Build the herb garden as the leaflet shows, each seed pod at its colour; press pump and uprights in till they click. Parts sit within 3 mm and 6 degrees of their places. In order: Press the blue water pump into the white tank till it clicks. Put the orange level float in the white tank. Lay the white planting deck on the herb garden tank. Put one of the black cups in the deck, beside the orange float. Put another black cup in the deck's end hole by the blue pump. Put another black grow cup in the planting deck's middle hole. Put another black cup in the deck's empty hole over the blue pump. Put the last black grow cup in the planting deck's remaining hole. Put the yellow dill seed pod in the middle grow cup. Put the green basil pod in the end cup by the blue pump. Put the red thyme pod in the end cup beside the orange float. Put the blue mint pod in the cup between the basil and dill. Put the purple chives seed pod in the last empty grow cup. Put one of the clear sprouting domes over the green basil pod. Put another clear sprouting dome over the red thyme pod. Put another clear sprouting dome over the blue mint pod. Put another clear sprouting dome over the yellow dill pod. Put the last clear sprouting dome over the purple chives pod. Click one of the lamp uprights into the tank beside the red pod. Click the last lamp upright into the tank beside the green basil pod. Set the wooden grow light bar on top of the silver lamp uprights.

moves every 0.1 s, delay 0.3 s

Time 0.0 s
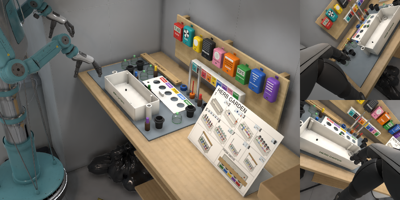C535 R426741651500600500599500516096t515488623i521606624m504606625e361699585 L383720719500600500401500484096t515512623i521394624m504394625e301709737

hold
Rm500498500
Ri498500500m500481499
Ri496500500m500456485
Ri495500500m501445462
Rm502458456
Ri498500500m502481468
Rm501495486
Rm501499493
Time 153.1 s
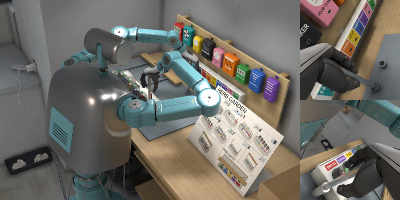C535 R503749635496600502424495565044t515518625i524576626m506576626e563722564 L559762693499600500400499506009t515468625i524444626m506443626e464712697

R517454504499511499500 L471465507500509500500t503488496e475482517
R530461507499513499500e497486498 L459478510499511500500e462487528
R542474509499513499500e498490493 L451488512499512500500t503486496i497508497e454492532
R550490511499513499500e500497491 L448493512500513500500t503484495m499507497e452498531
R553501511499513498500e501502491 L447493512500513500500t503483494i497509496e453501527
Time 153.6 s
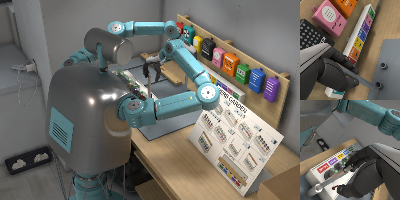C535 R509730636496600502432496573044t515518625i524576626m506576626e561713564 L551747695500600500401500515007t514466625i525445626m506442625e454704703

R554508511499513498500e502506494 L447494511500513501500e454503522
R553510511499513498500e502506495 L447494512499513501500e455504518
R553511511499513498500e501504497 L447494512499513501500
R546509510499511499500e501504501 L447494512500513501500
R536507507500507499500 L447493511500513501500
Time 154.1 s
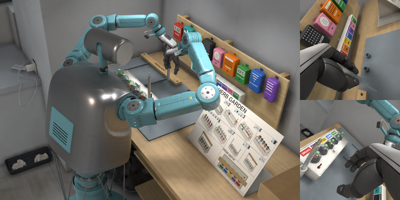C535 R535727641498600500451499587044t515518625i524576626m506576626e562714560 L524743701500600501407500537006t514465624i524445626m506442625e429704716

R523505505500503499500 L447495512500512501500
R510502503 L447494512499512500500
L446494512499513501500
L447494512500513501500e465510500
L448494512500513501500e467508498
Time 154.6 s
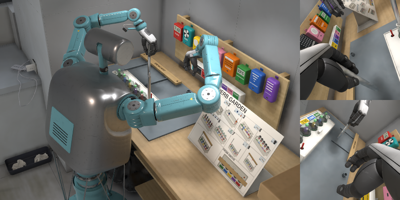C535 R554731645499600500463500593044t515518625i524576626m506576626e562715561 L497739708501600501418500557006t514465624i524445626m506442625e407709721

L447493512500513501500e467509496
R500500500 L448495512500512501500e470508495
L449497512500511501500
L457502510500508501500
L470510506
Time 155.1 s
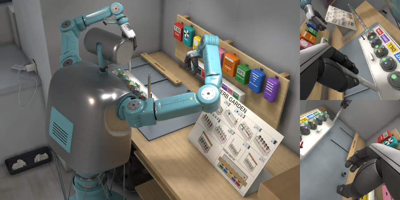C535 R554731645499600500463500593044t515518625i524576626m506576626e562715561 L469736714501600500433500574006t514465624i524445626m506442625e390714720

L484513504499502501500
Lt503489497i498508497m500506497
L499502500
hold
Lm500505498
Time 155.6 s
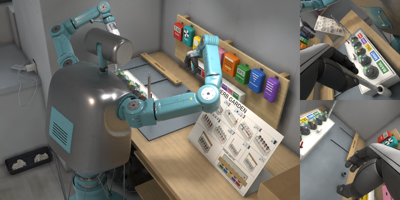C535 R554731645499600500463500593044t515518625i524576626m506576626e562715561 L453739718500600500440500580006t514465624i524445626m506442625e381719719

L500500501
L499501502499500501500
L499502503497500502500
L500501503497500502500
hold
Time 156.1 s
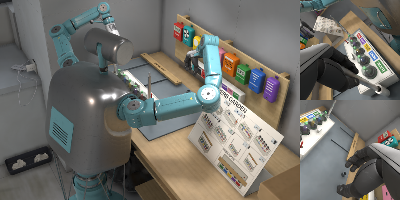C535 R554731645499600500463500593044t515518625i524576626m506576626e562715561 L453739718500600500440500580007t515466625i525445626m506443625e381719719

L500500500
hold
hold
L500501499501499500500
L500502498
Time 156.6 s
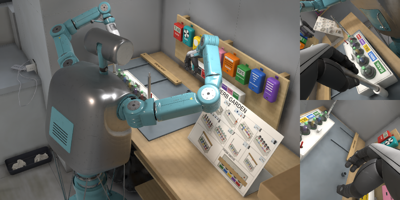C535 R554731645499600500463500593044t515518625i524576626m506576626e562715561 L453739719498600497440501580007t515466625i525445626m506443625e382719719

L500504498501500500500
L500507499
L500508500
L500506501
L500503500
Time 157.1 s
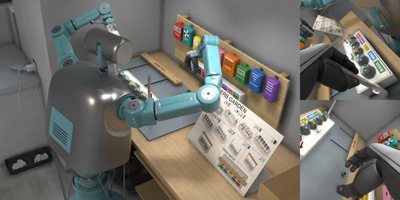C535 R554731645499600500463500593044t515518625i524576626m506576626e562715561 L453741719498600498440500580007t515466625i525445626m506443625e381720719

L500501500
hold
hold
L500508500
L500516500
L500517500
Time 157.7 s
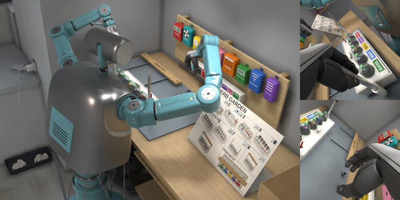C535 R554731645499600500463500593044t515518625i524576626m506576626e562715561 L453743719498600498440500580007t515466625i525445626m506443625e381720719

L500513500
L500512500
R500500500 L499515500t503486496m500506498
L499517501t502484495i498508497m500506497
L499519502t502482494i498508497
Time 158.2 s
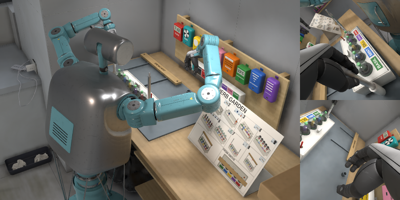C535 R554731645499600500463500593044t515518625i524576626m506576626e562715561 L453748719498600498440501580006t515466625i524446626m506443625e379723719

L500518502
Lm500506498
hold
hold
L499510502
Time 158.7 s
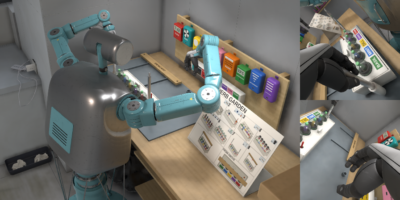C535 R554731644499600500463500593044t515518625i524576626m506576626e562715561 L453750718500600499440500580006t515466625i524448625m506443624e378723718

L499503502
L500500502
L500497502
hold
hold
L501499501t501487496i498506498m500506498
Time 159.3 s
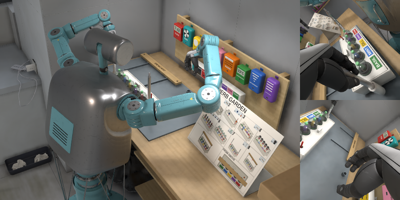C535 R554731645499600500463500593044t515518625i524576626m506576626e562715561 L453750719499600499440500580006t515465625i525447625m506442625e379723718

L501500501t500496499i499502499m500502499
Lt500501500i500499500m500499500
Lt500501500i500499500
Lt500501500i500498500m500498500
Lt500502500i500498500m500498500
Lt500505500i500493500m500494500
L502500502t500510499i499485499m500489500
L507494507499499501500t500514500i500482500m500485500
L514489512499497501500t500516500i499481500m500483500e516489504
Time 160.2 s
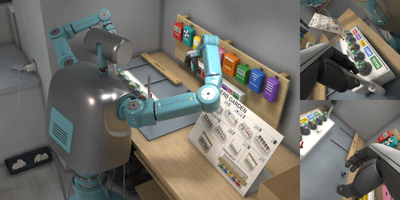C535 R554731645499600500463500593044t515518625i524576626m506576626e562715561 L453749719499600499440500580012t515469625i525444626m506439625e379723718

L521489517500492500500t500514500i500484500m500485500e517488504
L524492519500486500500m500492500e516490504
L525496520500482500500i500495500
L526497520501481500500
L525498520501481500500
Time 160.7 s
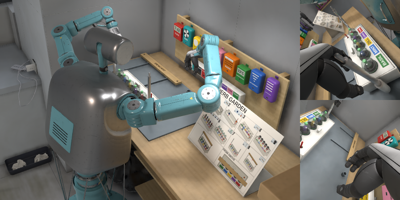C535 R554731645499600500463500593044t515518625i524576626m506576626e562715561 L459746724498600499434500575055t515488625i524419625m506417625e386719720

L525499520501481500500
L525500520501481500500
L525500519501482499500
L525500519501482499500e513492500
L524500520501481500500
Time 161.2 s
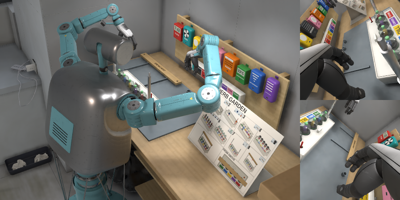C535 R554731645499600500463500593044t515518625i524576626m506576626e562715561 L473744734498600498412499548059t515490625i524416625m506416625e393717722

L525499520501481500500
L525500520501481499500
L525500520501481499500
L525500520501482500500
L525500519501482500500
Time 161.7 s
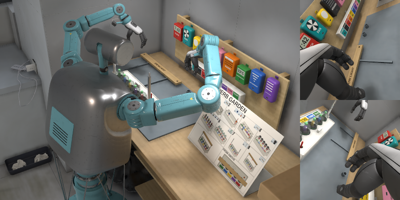C535 R554731645499600500463500593044t515518625i524576626m506576626e562715561 L486744744499600499401499516059t515490625i524416625m506416625e402713722

L524500519501482499500
L523500518501486499500e524492497
L520500516501490500500
L512500510501495500500
hold
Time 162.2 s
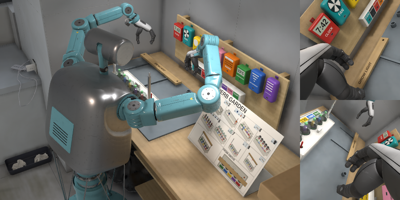C535 R554731645499600500463500593044t515518625i524576626m506576626e562715561 L499744754500600499401500484059t515490625i524416625m506416625e414710721

L500500501
hold
hold
B498504496
B494514487
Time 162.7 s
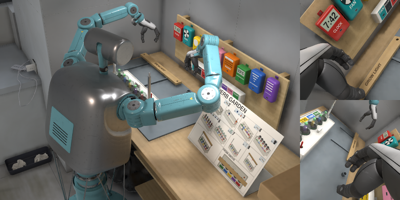C535 R554731645499600500463500593044t515518625i524576626m506576626e562715561 L503744758500600500403500477059t515490625i524416625m506416625e418709721

B489528473
L498500500 B484541461
B481549454
B480552452
B482550454
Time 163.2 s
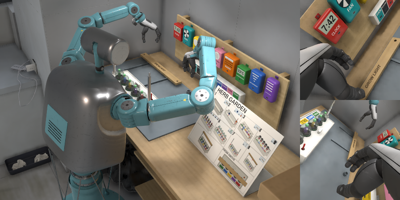C535 R548731641499600500470500595044t515518625i524576626m506576626e549715556 L506744757500600500401500485059t515490625i524416625m506416625e418709726

B485542460
B489530471
B494515485
hold
hold
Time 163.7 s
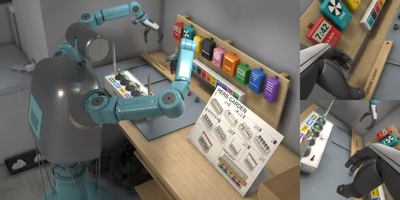C535 R532731634499600500485500599044t515518625i524576626m506576626e520715551 L509744756500600500400500501059t515490625i524416625m506416625e417709739

hold
hold
hold
hold
L501502500500499500500
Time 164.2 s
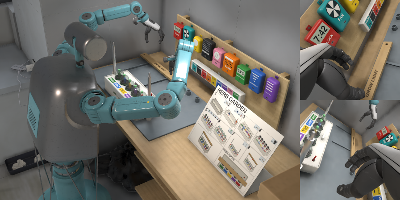C535 R532731634499600500486500599044t515518625i524576626m506576626e520715550 L509744755500600500400500501059t515490625i524416625m506416625e418709740

L506511503500496500500
L512523505500491500500
L516534506500486500500
L517539506500482500500
L515543506500480500500e510508497
L513544505500480499500e512507497
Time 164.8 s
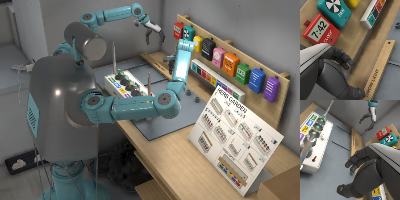C535 R532731634499600500486500599044t515518625i524576626m506576626e519715550 L512750757500600500400500492059t515490625i524416625m506416625e420712740

L510545505500480499500e513509497
L507545503500481500500e513510496
L504539502500487500500e510510497
L502530500500493499500e507510499
L500518500e503506500
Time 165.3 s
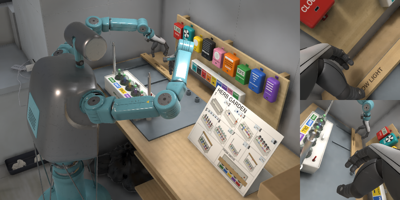C535 R532731634499600500486500599044t515518625i524576626m506576626e519715550 L519773759499600500409499458059t515490625i524416625m506416625e427717738

L500507500500499500500
hold
hold
hold
L500507500501500500500t501494500i500505500m500505500
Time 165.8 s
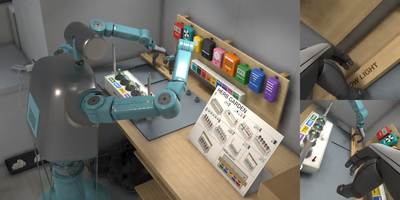C535 R532731634499600500486500599044t515518625i524576626m506576626e519715550 L520784760500600500414500450059t515490625i524416625m506416625e429719737

L500514500
L500518500i500505500m500505500
L501516500t500496500i500505500m500505500
L500510500t500496500i500505500m500505500
Li500505500m500505500
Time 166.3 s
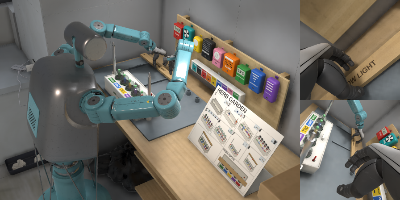C535 R532731634499600500486500599044t515518625i524576626m506576626e519715550 L520789760500600500414500450050t515485625i524420625m506421625e429722737

Lt500496500i500505500m500505500
Lt500496500i500505500m500505500
Lt499500500i500505500m500501500
Lt500493499i499503500m500503499
Lt501485497i499505499m500506498
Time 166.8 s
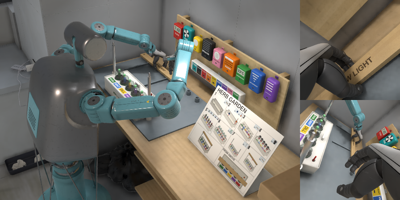C535 R532731634499600500486500599044t515518625i524576626m506576626e519715550 L520791760500600500414500450039t515482625i524427626m506427626e430723737

Lt502478495i499508498m500509497
hold
Lt501479495i499511497m499511496
Lm499511497
Lt503480496
hold
Lt503479495
Lt502479495i499510498
Lt501479495
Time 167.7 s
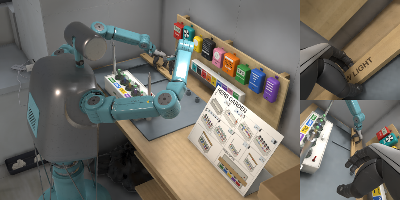C535 R532731634499600500486500599044t515518625i524576626m506576626e519715550 L520792760500600500414500450036t516480624i524429625m506429625e430723737

Lt500478495
hold
hold
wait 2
L498490496
L495479490e489492505
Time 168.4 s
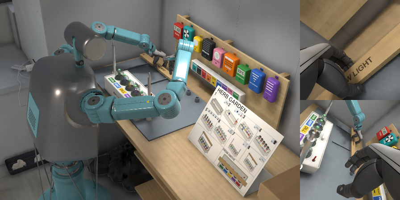C535 R532731634499600500486500599044t515518625i524576626m506576626e519715550 L520791760500600500414500449036t515480624i524428625m506429625e430723737

L490468480e483483506
L486464472
L483463466
L482464463
L481465462
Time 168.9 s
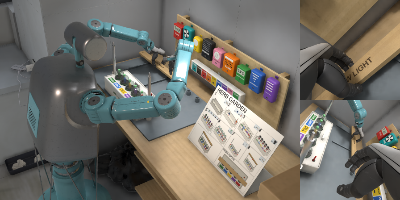C535 R532731634499600500486500599044t515518625i524576626m506576626e519715550 L516780752500600501414501449036t515480624i524428625m506428625e424716739

L481466462
L481466462e487478496
L482466462e489477494
L481466462e490478493
L481466462
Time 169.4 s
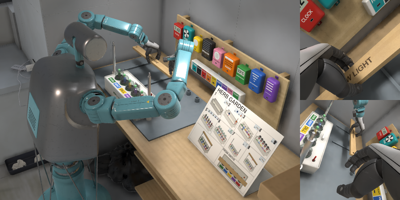C535 R532731634499600500486500599044t515518625i524576626m506576626e519715550 L506762733501600501414501449036t515480624i524428625m506428625e414705739

L482466462
L482466461
L481466462
L481466462
L482466462e501486490
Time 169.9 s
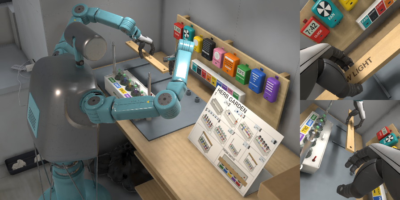C535 R532731634499600500486500599044t515518625i524576626m506576626e519715550 L496745713500600501414501449036t515480624i524429625m506428625e410695735

L482466462e507491491
L482467462e509492491
L481468462e510489488
L481472460
L481479461
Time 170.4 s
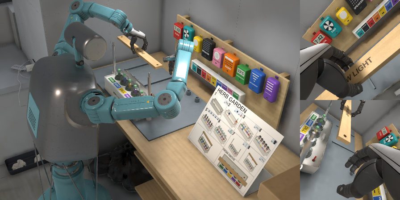C535 R532731634499600500486500599044t515518625i524576626m506576626e519715550 L486727694500600501414501449036t515480624i524429625m506428625e411688730

L486495471
L492509483
L497510493e506504501
hold
L500500500
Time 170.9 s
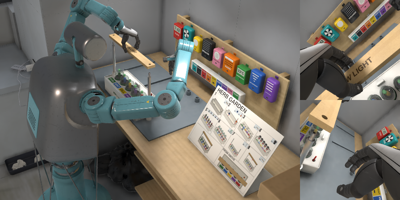C535 R532731634499600500486500599044t515518625i524576626m506576626e519715550 L478721678500600501414501449036t515480624i524429625m506428625e413681724

hold
hold
L501502500501500501500
L502503500501499502500
L501507500
L500511500
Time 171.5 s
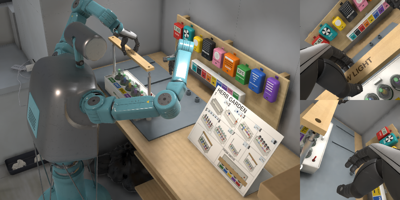C535 R532731634499600500486500599044t515518625i524576626m506576626e519715550 L478722677500600501414500449036t515480624i524429625m506428625e415682724

L500514500
L500514500
L500513500
L500511500
L500506500
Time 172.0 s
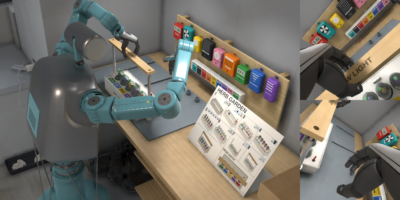C535 R532731634499600500486500599044t515518625i524576626m506576626e519715550 L478727677498600501414499449036t515480624i524429625m506428625e416684725

hold
L500500500501500500500
hold
hold
L500501500t502489498i499505499m500505498
